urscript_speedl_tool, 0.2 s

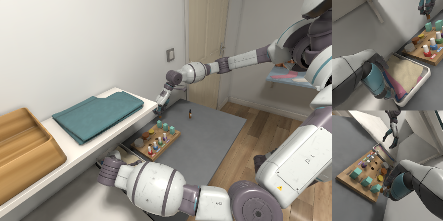R -95 608 870, -23 96 13, -64 -5 -77, 9, tips 22 43 153, 30 72 154, 6 73 155. L -294 660 473, -10 98 18, 50 20 -84, 74, tips 21 -10 153, 30 -105 155, 5 -105 154. Base. Camera 755, -5 57 82, 100 9 0

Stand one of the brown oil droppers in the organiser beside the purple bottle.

speedl(in_tool([0.100, 0.165, -0.015, 0.03, 0.01, 0.08]), a=5) # right
rq_move(255) # right
set_thumb([0.000, 0.000, 0.000]) # right
set_index([0.000, 0.000, 0.000]) # right
set_middle([0.000, 0.000, 0.000]) # right
speedl(in_tool([0.000, 0.000, 0.000, 0.00, 0.00, 0.00]), a=5) # left
rq_move(95) # left
set_thumb([0.000, 0.000, 0.000]) # left
set_index([0.000, 0.000, 0.000]) # left
set_middle([0.000, 0.000, 0.000]) # left
set_base([0.000, 0.000, 0.00])
